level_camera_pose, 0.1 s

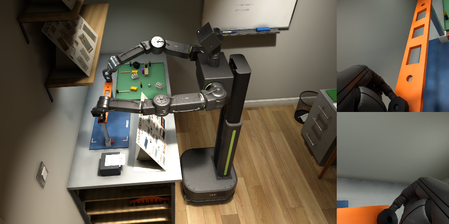R -424 1129 1496, 0 100 0, -77 0 64, 16, tips 10 19 104, 13 59 105, 5 36 56, -8 33 51, -18 33 46. L -406 1129 1137, 0 100 0, 72 0 -69, 16, tips 13 -19 105, 13 -60 105, 5 -36 55, -8 -33 50, -17 -33 46. Base. Camera 1386, -1 69 72, 100 2 0
R394782624500600500423500564016t500500500i500500500m500500500r500500500l500500500 L399782534500600500572500431016t500500500i500500500m500500500r500500500l500500500 B500500500

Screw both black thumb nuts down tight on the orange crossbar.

R394782624500600500409500541022t501495500i500505500m500500502r500500501l500500501 L399782534500600500589500454022t499505500i500496500m500500502r500500501
